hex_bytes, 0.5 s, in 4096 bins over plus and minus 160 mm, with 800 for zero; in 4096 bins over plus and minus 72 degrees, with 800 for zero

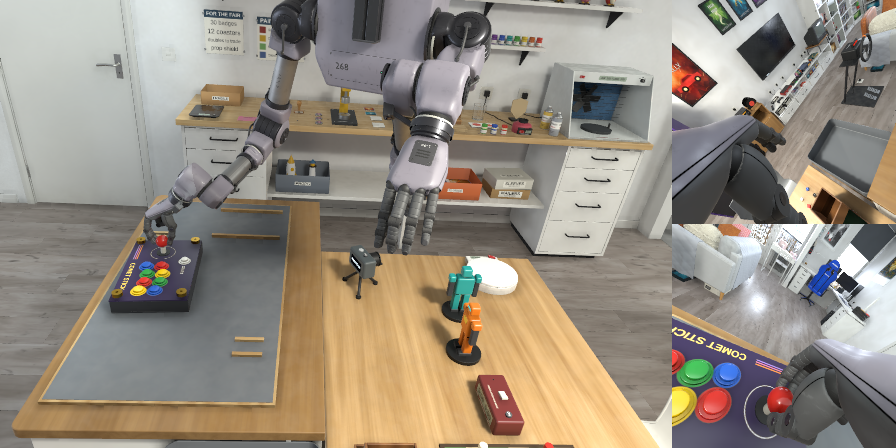R -445 745 1191, 1 100 -1, -98 1 19, 28, tips 15 25 124, 22 69 125, 5 68 125, -12 41 58, -27 39 54. L 121 361 659, 0 100 0, 40 0 92, 96, tips 15 12 123, 26 -105 124, 5 -106 125, -16 -106 122, -40 -102 103. Base. Camera 1723, 3 48 87, 100 -7 0

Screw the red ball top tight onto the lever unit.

80A80E80580A808E83DB4800800800800800800800800800800800800800800800800800800800800800000800800800800800800800800800800800800800800800800800800
